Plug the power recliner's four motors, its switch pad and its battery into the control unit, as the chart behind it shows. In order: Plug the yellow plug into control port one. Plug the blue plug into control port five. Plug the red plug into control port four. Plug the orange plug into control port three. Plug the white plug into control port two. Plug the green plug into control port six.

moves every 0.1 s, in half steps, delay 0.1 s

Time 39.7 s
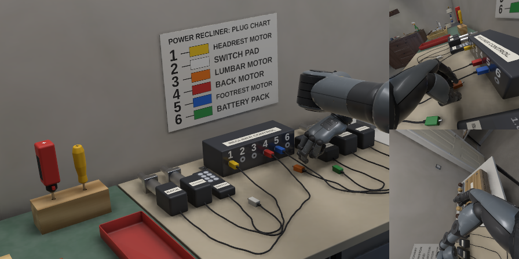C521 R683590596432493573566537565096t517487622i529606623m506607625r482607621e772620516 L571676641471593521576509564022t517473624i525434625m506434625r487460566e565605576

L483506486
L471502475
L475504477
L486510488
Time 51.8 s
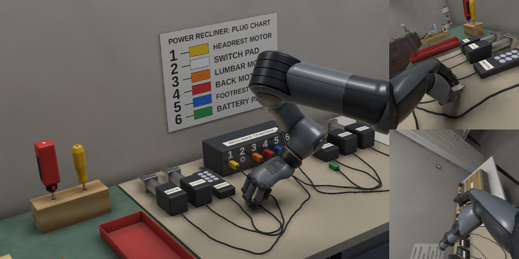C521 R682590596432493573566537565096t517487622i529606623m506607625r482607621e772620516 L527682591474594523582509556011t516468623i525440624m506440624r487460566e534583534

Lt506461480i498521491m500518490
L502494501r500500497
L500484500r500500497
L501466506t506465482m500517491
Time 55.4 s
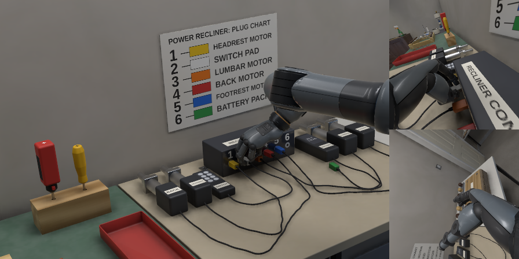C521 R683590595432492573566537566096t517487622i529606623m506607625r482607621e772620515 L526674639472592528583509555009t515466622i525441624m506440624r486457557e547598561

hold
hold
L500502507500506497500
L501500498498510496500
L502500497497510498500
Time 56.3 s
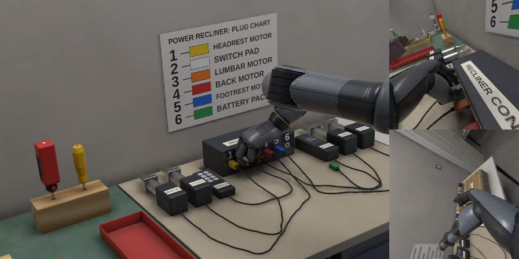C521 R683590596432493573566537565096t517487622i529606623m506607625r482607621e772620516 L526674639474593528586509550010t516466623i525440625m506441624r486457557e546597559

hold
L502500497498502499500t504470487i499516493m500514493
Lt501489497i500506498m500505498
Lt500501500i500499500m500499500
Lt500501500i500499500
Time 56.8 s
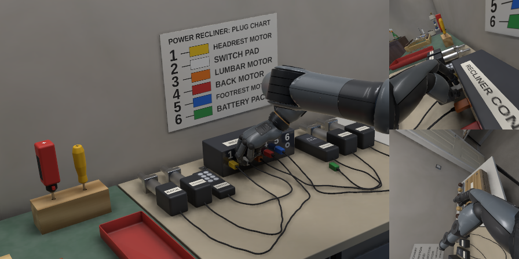C521 R683590596432493573566537565096t517487622i529606623m506607625r482607621e772620516 L526674639475593527586509550011t516468623i525440625m506440624r486457557e545597559

Lt500501499i500498500m500498500
Lt500501500i500498500m500497500
Lt500502500i500497500m500496500
Li500498500m500496500
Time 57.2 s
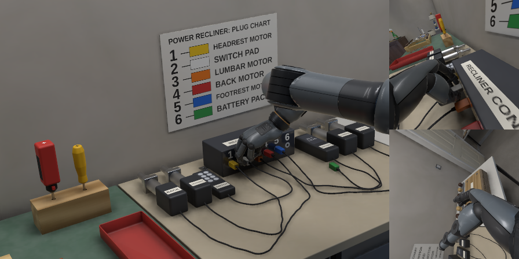C521 R683590596432493573566537565096t517487622i529606623m506607625r482607621e772620516 L526674639475593527587509549016t516470623i525437625m506439624r486457557e545597559

L500498497
L505490493m500496501
L515480489m500495501
L540474484m500498501r500500501
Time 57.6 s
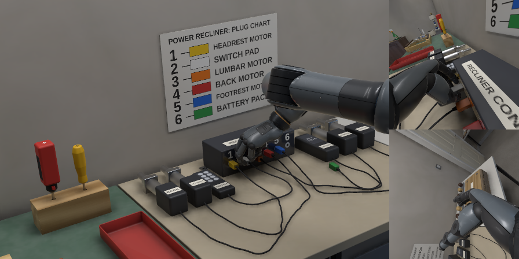C521 R683590596432493573566537565096t517487622i529606623m506607625r482607621e772620516 L527673638475593527586509549019t516471623i525436625m506436624r486457557e545596558

L567472481m500501500r500501505
R503500500 L589476482502504501500r500503506
L600484483502508501500m500501500r500502507
L603492482502510501500r500501505
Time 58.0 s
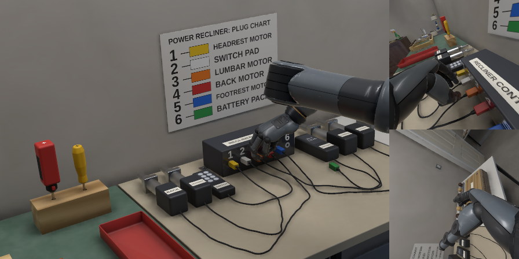C521 R683590596432493573566537565096t517487622i529606623m506607625r482607621e772620516 L543667634475593529588509548020t516471623i525436625m506435624r487460562e545593558

L605496483503510502500t501500501
L605502483503510502500r500500502
L604506485502510501500e530508534
L604510485502510501500e535512537
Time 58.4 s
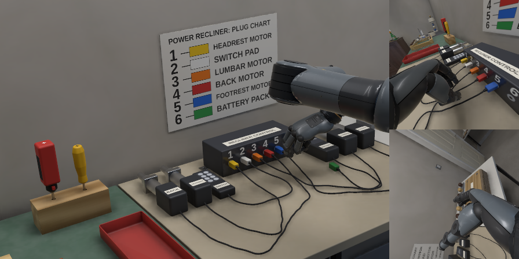C521 R683590596432493573566537565096t517487622i529606623m506607625r482607621e772620515 L566667630476591533591509541020t517471624i525436625m506435624r487460566e549595563

L601514485504508501500
L590520487503506500500
L577522491500506500500e540520533
L555522495e538504529
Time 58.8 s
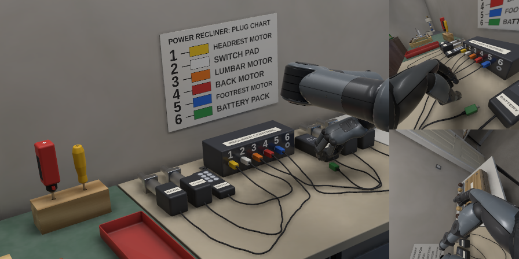C521 R683590596432493573566537565096t517487622i529606623m506607625r482607621e772620516 L585670628478591536593508536020t517471624i525436625m506435624r487460567e556599569

L532520496e529496521
L514514498e515496510
R498500499 L506508499e510492507
hold
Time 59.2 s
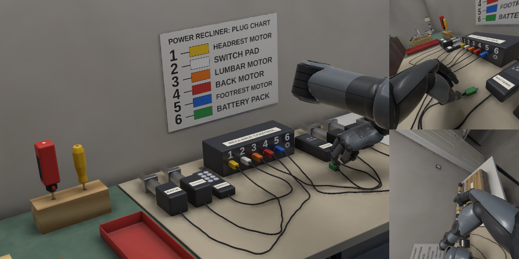C521 R683590596432493573566537565096t517487622i529606623m506607625r482607621e772620515 L593674627478591536593509535020t517471624i525436625m506435624r487460567e563598574

L500500500500500500500
hold
hold
L496504509498500499500t500501500i500498500m500498500
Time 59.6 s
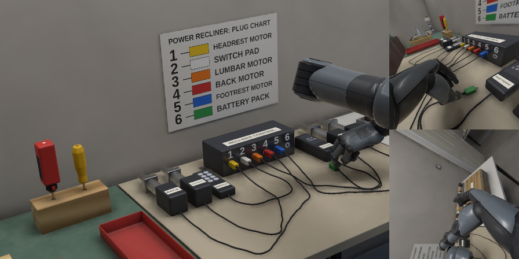C521 R683590596432493573566537565096t517487622i529606623m506607625r482607621e772620516 L593674627478591536593509535020t517471624i525436625m506435624r487460567e563598575

L492508521495498497500
L491514530491498496500m500499500
L489522534490498498500
L489526529492498497500
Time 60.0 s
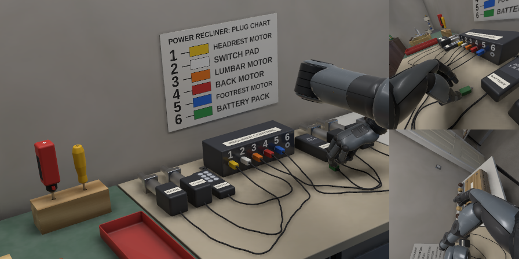C521 R682590596432493573566537565096t517487622i529606623m506607625r482607621e772620516 L592677632479593531593509536022t517472624i525434625m506434624r487460567e564599575

L493526520
L498520510
L499512504
L499506502
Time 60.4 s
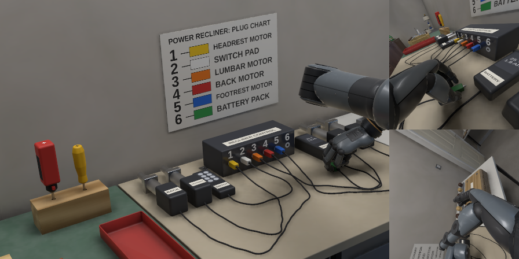C521 R682590596432493573566537565096t517487622i529606623m506607625r482607621e772620516 L590682635480594529593509536022t517472624i525434625m506434624r487460567e567602577

hold
Lt500501500
hold
Lt500496500i500503500m500502500
Lt500494500i499505500m500504500
Li499505500m500504500
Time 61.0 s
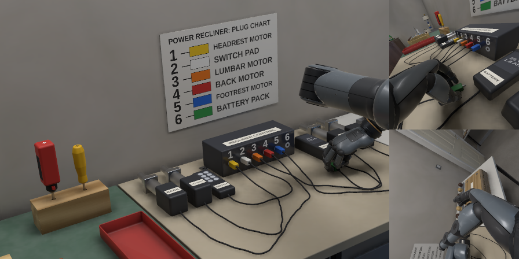C521 R683590596432493573566537565096t517487622i529606623m506607625r482607621e772620515 L590682636480594529593508536020t517471624i525435625m506435624r487460567e567603577

Lt500494500i499506500m500504501
Lt500500499i500501499m500505500
Lt500500499i500500499m500505500
Lt501489497i499506498m500504498
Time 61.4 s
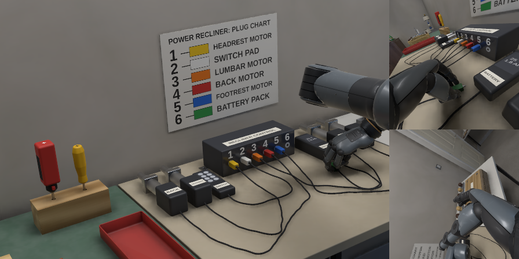C521 R682590595432493573566537565096t517487622i529606623m506607625r482607621e772620516 L590682635480594529593509536014t517468624i525438625m506438625r487460567e567602577

Lt503472490i499514496m500510495r500500498
Lt505460480i498521492m500516491r500500497
L503502500t506458477i498524490m500519490
L503500500t507459478r500500497
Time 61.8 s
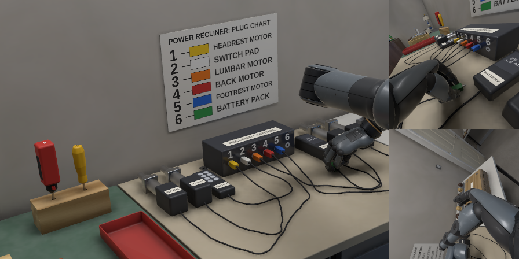C521 R682590596432493573566537565096t517487622i529606623m506607625r482607621e772620516 L590682635480594529593509536010t516465623i525439625m506439624r487460565e567603577

L502490501r500500497
L499476502t507462480i498522491m500518491r500500497
L489454502500496500500t506468485i499518493m500515493r500500497
L479440505500492500500t506470487i499517494m500514494
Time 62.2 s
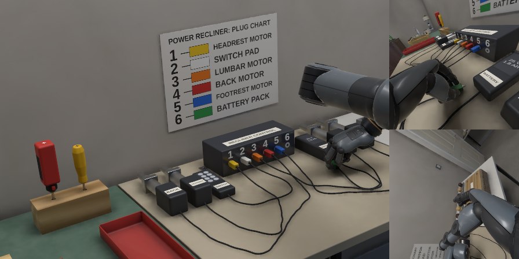C521 R683590596432493573566537565096t517487622i529606623m506607625r482607621e772620515 L590680636480594529593509536010t515465623i525440625m506439624r487460561e567601577

L460444516502488501500r500499497
L440460526502486501500
L430492536502484501500
L431518542504486501500i499518493r500499499
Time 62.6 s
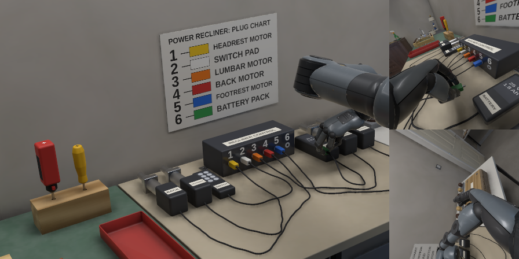C521 R683590596432493573566537565096t517487622i529606623m506607625r482607621e772620515 L582669639477593528590509543010t516465623i525439625m506439624r487459558e563596575

L443530546502492501500t506468485i498519492m500515493
L459528544502496501500t507464482i498521491m500516492r500499499
L473516535t508460479i498523490m500518490r500499499
L484506523t508459477i498523489m500519490
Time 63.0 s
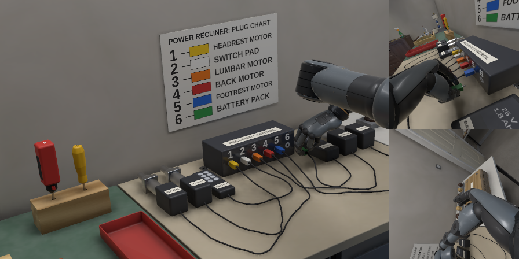C521 R682590596432493573566537565096t517487622i529606623m506607625r482607621e772620516 L569674648475593527586509550010t516465623i525440625m506439624r487458557e565600576

L494500513t507461480i498522490m500518491
L498500506500502500500t506468485i498518492m500514493
Lt506470486i499517493m500513494
hold
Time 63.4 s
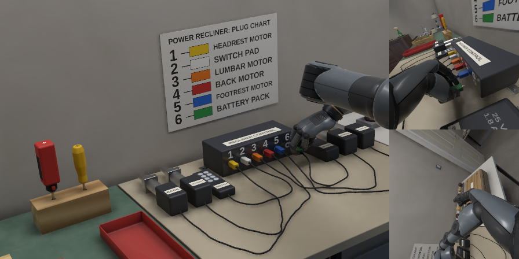C521 R682590596432493573566537565096t517487622i529606623m506607625r482607621e772620516 L567674652475593528586509550010t516466624i525440625m506439624r486457556e567601577

hold
hold
L496500512500494500500
L495500521498488499500
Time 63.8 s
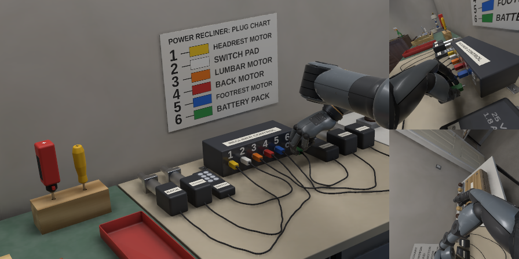C521 R682590596432493573566537565096t517487622i529606623m506607625r482607621e772620516 L567674652475593528586509550010t516466623i525440625m506439624r486457556e567601577

L495500521
L492500519500498500500t507466484i498519492m500515493
L491498513
L493500510t506469486i499517493m500513494
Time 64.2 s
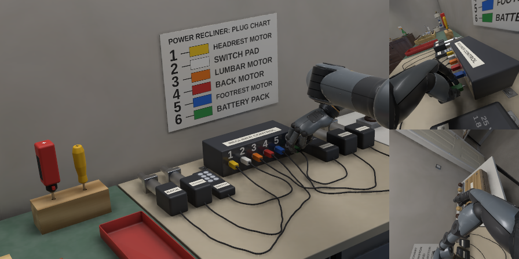C521 R683591596432493573566537565096t517487622i529606623m506607625r482607621e772620516 L565674656474593525583509554010t516465623i525440625m506439624r486457556e573603580

L495500511502498501500
L496502512503494502500
L498502513506492502500
L496504517506494502500t507466484i498520492m500515493
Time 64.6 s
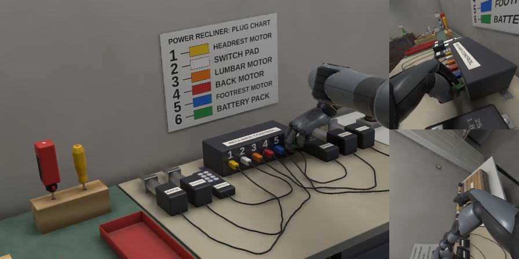C521 R683590595432493573566537565096t517487622i529606623m506607625r482607621e772620515 L564674659472592526582509557010t516465623i525439625m506439624r486457556e577604581

L493504517503496502500t508462481i498522491m500517492
L493504517t509459477i498524489m500519490
L493504517
R498502506 L492504519t507460478i498523490
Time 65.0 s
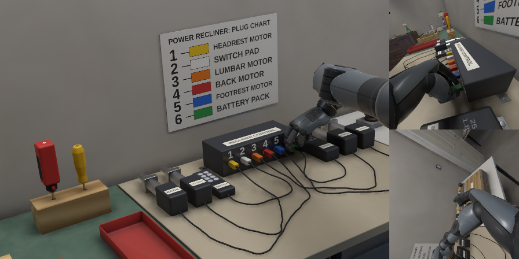C521 R683590595432492573566537565096t517487622i529606623m506607625r482607621e772620516 L564674660470592526580509560009t515465623i525439625m506439624r486457556e580605582

hold
hold
hold
L499506512
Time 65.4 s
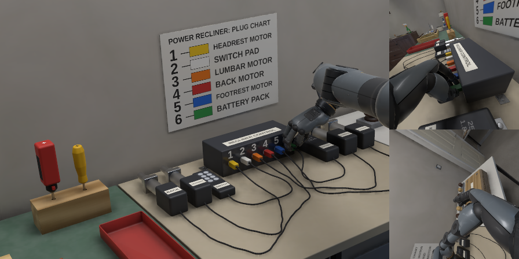C521 R683590595432492573566537566096t517487622i529606623m506607625r482607621e772620516 L563674661470592526580509560009t513464623i525439625m506437624r486457556e580606582

hold
L499504504501506498500
L501504498498510496500
L501502496495510497500
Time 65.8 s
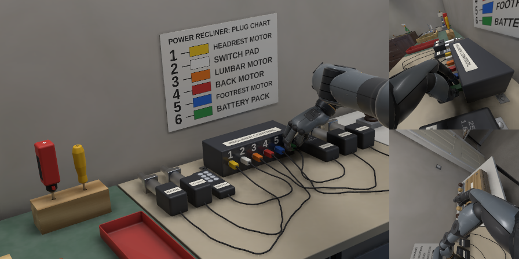C521 R683590595432493573566537565096t517487622i529606623m506607625r482607621e772620515 L563674660472592527582509557009t514464623i525439625m506437624r486457556e578605582

L502502494
L502502494498504499500
hold
hold
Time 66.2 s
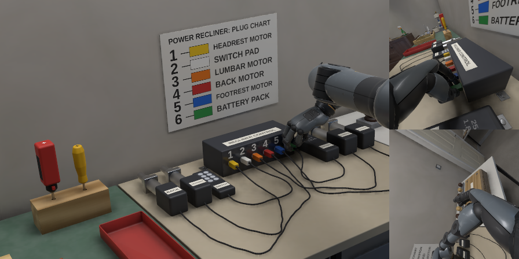C521 R683590596432493573566537565096t517487622i529606623m506607625r482607621e773620515 L563674660473593526583509554009t515464623i525439625m506438624r486457556e576604581

L500498500500500500500
hold
L501500498
hold
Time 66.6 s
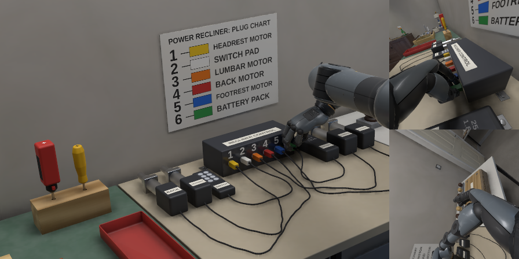C521 R683590596432493573566537565096t517487622i529606623m506607625r482607621e773620515 L563674660473593526583509555009t515464623i525439625m506438624r486457556e576604581

Lt506465483i498520492m500517492
Lt502484494i499509497m500508497
Lt500501500i500499500m500499500
Lt500501500i500499500
Lt500501500i500498500m500498500
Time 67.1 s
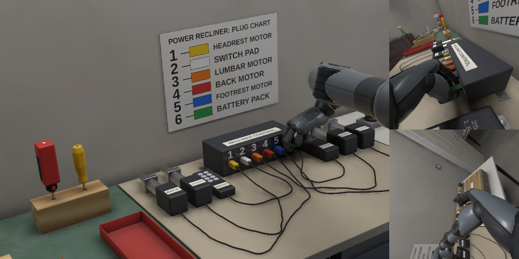C521 R683590596432493573566537565096t517487622i529606623m506607625r482607621e772620515 L563674660473593526583509554014t515467624i525438625m506437624r486457556e576604581

Lt500501500i500498500m500498500
Lt500503500i500497500m500496500
Lt500503499m500495500
Lt500502499m500495500
Lm500495501
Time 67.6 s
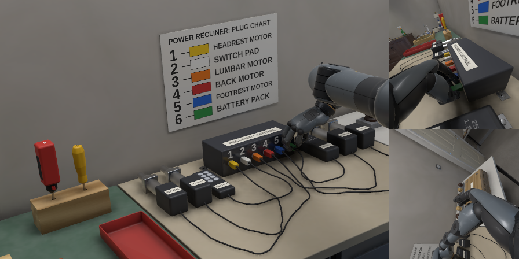C521 R683590596432493573566537565096t517487622i529606623m506607625r482607621e772620515 L563674660473593526583509554019t515470623i525434625m506435624r486457556e576604581

Lm500495501
L499492494m500495501
L504482488m500495501
L508464481
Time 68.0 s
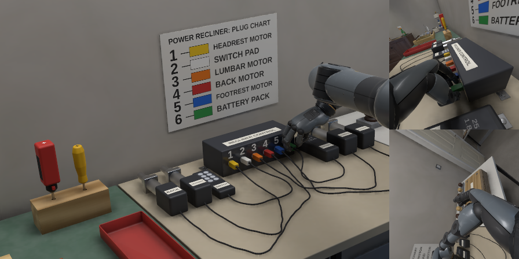C521 R683590596432493573566537565096t517487622i529606623m506607625r482607621e773620515 L563673659473593526583509555021t515470623i525434625m506431624r486457556e574602580

L516448474t501501501i500501500m500502501r500501504
L519442467m500505500r500503506
L523446465498500499500t501501501m500505500r500503507
L516464477t501500500r500501506
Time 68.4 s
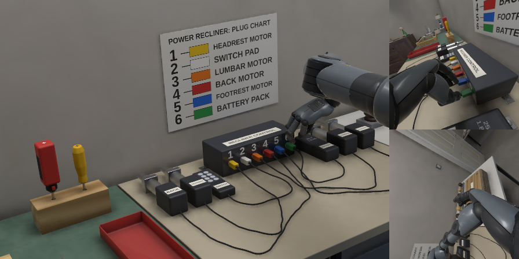C521 R683590596432493573566537565096t517487622i529606623m506607625r482607621e772620515 L567662653473593527583509554021t516471623i525435625m506433625r487460561e566595577

Lr500500504
L501500498m500501500r500499503
hold
L501498498t500502501i500499500m500499500r500500501
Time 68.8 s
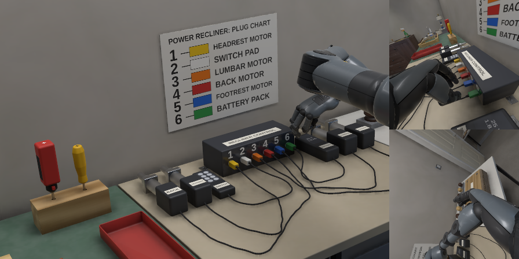C521 R683590596432493573566537565096t517487622i529606623m506607625r482607621e772620515 L568659651474593526584508554020t516471623i525435625m506435625r487460566e566594576

L510480483502502501500t500507501i501493500m500493500
L522460462503504502500t500512500i501488500m500487500
L530446443505504503500t500516500i502484500m500484500
L537442431505504503500t500518500i502483500m500483500e472450473
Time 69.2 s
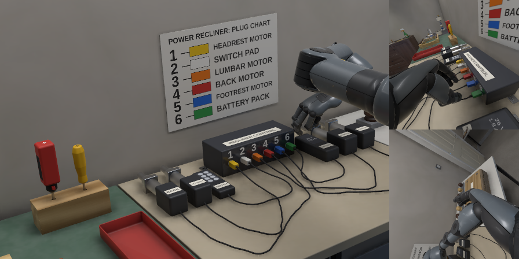C521 R683590596432493573566537565096t517487622i529606623m506607625r482607621e772620515 L571654645473592528584508553037t516480624i526426625m506426625r487460567e561590573

L540448426505504503500t500518500i502483500m500483500e483438476
R500500500 L540458430503502502500t500518500i502483500m500482500e491444479
L535466439500502503500t501518498i502484499m500482500e495454482
L529474449500502503500t501513497i501488498m500487499e499464487
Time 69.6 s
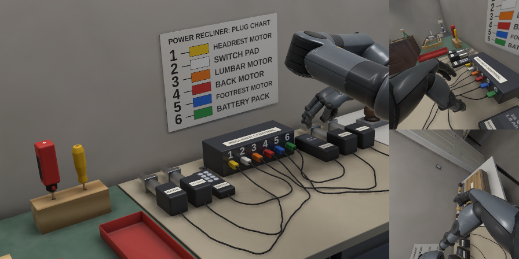C521 R683590596432493573566537565096t517487622i529606623m506607625r482607621e772620516 L580643630472590533586508551084t516503624i528403626m506403625r487460567e558578567

L520482461502502501500e500474490
L514488473t500503499e500482493
L508494486m500499500
hold
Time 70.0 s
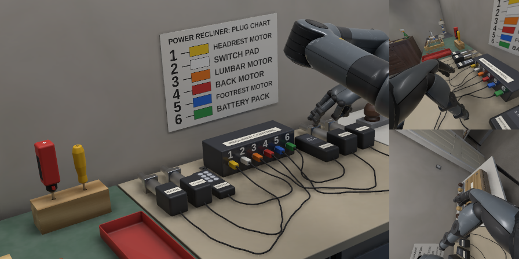C521 R682590596432493573566537565096t517487622i529606623m506607625r482607621e772620516 L584640623472589535586508550096t517512622i529394624m506394624r487460567e557574566

hold
hold
hold
L503500500
L504500501
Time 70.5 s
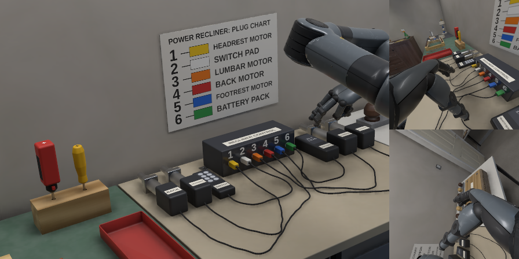C521 R682590596432493573566537565096t517487622i529606623m506607625r482607621e772620516 L584639622472590534586508550096t517513622i529394624m506393624r487460567e558574566

hold
hold
hold
hold
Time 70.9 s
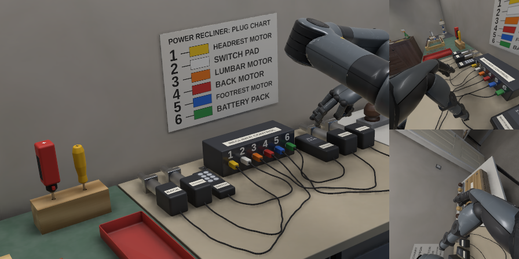C521 R682590596432493573566537565096t517487622i529606623m506607625r482607621e772620516 L585639623472590534586508550096t517513622i529394624m506393624r487460567e558574566

hold
hold
hold
hold
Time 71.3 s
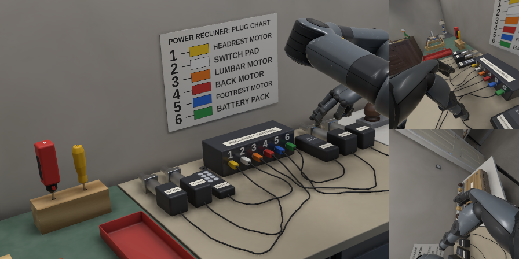C521 R682590596432493573566537565096t517487622i529606623m506607625r482607621e772620516 L585639623472590534586508550096t517513622i529394624m506393624r487460567e558574566

hold
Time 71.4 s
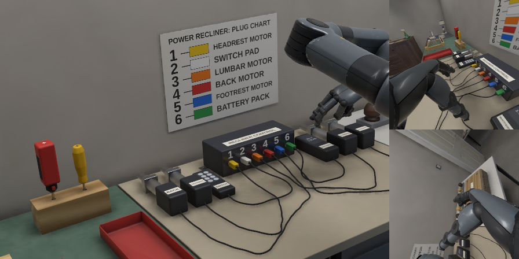C521 R682590596432493573566537565096t517487622i529606623m506607625r482607621e772620516 L585639623472590534586508550096t517513622i529394624m506393624r487460567e558574566

hold
hold
hold
hold
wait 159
done
